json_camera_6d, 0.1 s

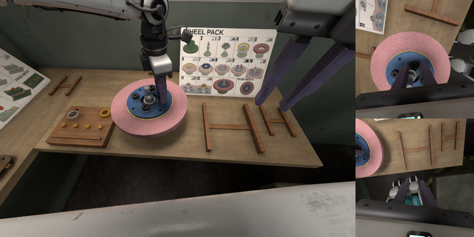R 188 -36 250, 0 59 81, 94 27 -19, 35. L -59 -83 473, 0 59 81, 35 76 -55, 35. Base. Head -5 54. Camera 484, 0 -59 -81
{"right": {"position": [0.188, -0.036, 0.250], "rotation": [0.328, -0.766, 0.553, 0.945, 0.266, -0.192], "gripper": 0.035}, "left": {"position": [-0.059, -0.083, 0.473], "rotation": [0.935, -0.284, 0.211, 0.354, 0.756, -0.551], "gripper": 0.035}, "base": [0.000, 0.000, 0.000], "head": [-0.095, 0.943]}

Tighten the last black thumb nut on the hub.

{"right": {"position": [0.188, -0.036, 0.250], "rotation": [0.328, -0.766, 0.553, 0.945, 0.266, -0.192], "gripper": 0.035}, "left": {"position": [-0.059, -0.083, 0.473], "rotation": [0.936, -0.283, 0.210, 0.353, 0.757, -0.551], "gripper": 0.000}, "base": [0.000, 0.000, 0.000], "head": [-0.096, 0.943]}
